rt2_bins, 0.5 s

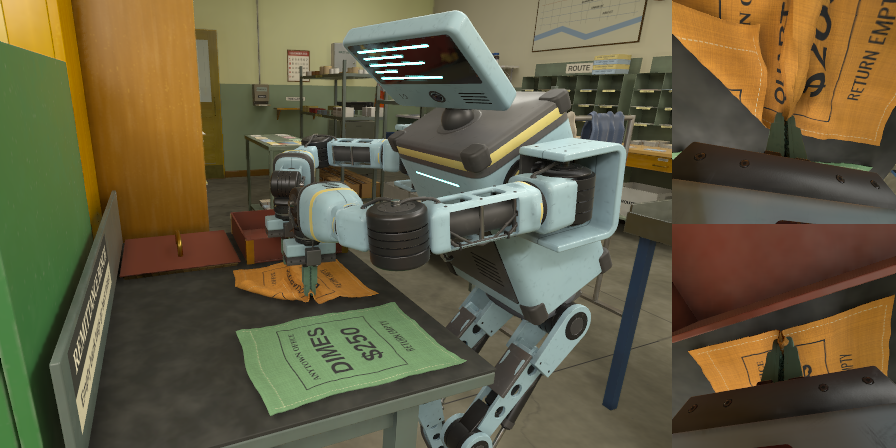R 452 -258 28, 0 0 -100, -100 7 0, 3. L 455 -54 29, -1 0 -100, -100 8 1, 3. Base. Camera 734 831 468, -34 -89 -29, -93 36 1

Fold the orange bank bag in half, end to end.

0 98 132 208 128 129 135 244 93 130 207 129 129 137 244 128 128 128
